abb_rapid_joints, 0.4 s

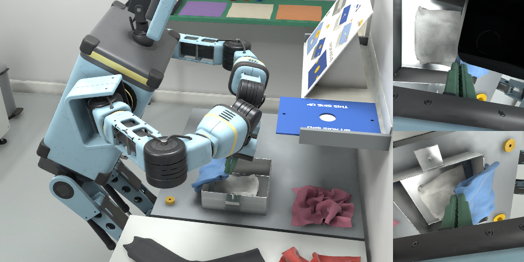R joints 128 55 -100 118 -72 84 156, 404 -220 125, -21 14 -97, -97 6 22, 2. L joints 117 -6 -86 79 101 -89 -8, 409 -137 125, -22 -11 -97, -97 6 22, 3. Torso joints 385. Base. Camera 498 -1455 1041, -13 84 -53, 99 13 -2
T_ROB_R: MoveAbsJ [128.2,55.0,-99.8,118.5,-71.7,84.3,155.7], vmax, fine, tool0;
T_ROB_R: g_MoveTo 1.9;
T_ROB_L: MoveAbsJ [116.5,-6.1,-85.8,78.5,100.6,-89.0,-7.7], vmax, fine, tool0;
T_ROB_L: g_MoveTo 2.9;
Set_torso [385.4];
Set_base [0.0,0.0,0.0];

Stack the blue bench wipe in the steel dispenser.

T_ROB_R: MoveAbsJ [125.2,54.2,-101.0,116.4,-78.2,80.4,154.5], vmax, fine, tool0;
T_ROB_R: g_MoveTo 0.0;
T_ROB_L: MoveAbsJ [114.9,-6.6,-88.2,76.0,95.6,-86.1,-10.5], vmax, fine, tool0;
T_ROB_L: g_MoveTo 5.5;
